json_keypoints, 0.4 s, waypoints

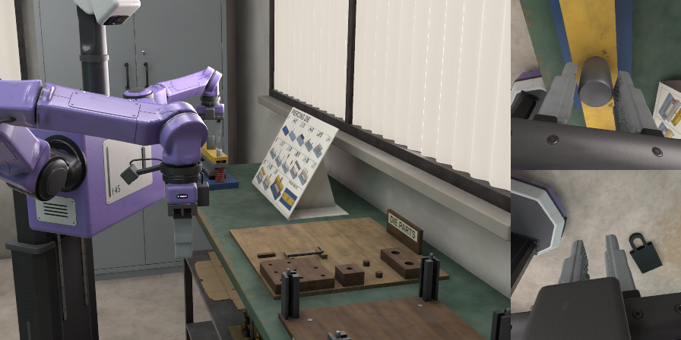R 450 -330 987, 0 0 -100, 50 -87 0, 22. L -42 781 929, 0 0 -100, 92 39 0, 40. Base. Camera 978 -1280 1404, -37 90 -25, 92 38 0
{"right": {"points": [450.2, -329.3, 1107.4, 439.6, -311.6, 987.4, 460.3, -347.9, 987.4]}, "left": {"points": [-41.6, 781.2, 1048.8, -14.1, 792.9, 928.7, -69.4, 769.6, 928.8]}, "base": [0.0, 0.0, 0.000]}

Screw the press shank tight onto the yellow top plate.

{"right": {"points": [450.4, -329.5, 1107.3, 439.7, -311.8, 987.2, 460.4, -348.2, 987.3]}, "left": {"points": [-41.6, 781.4, 1048.6, -19.9, 802.0, 928.6, -63.6, 760.9, 928.6]}}
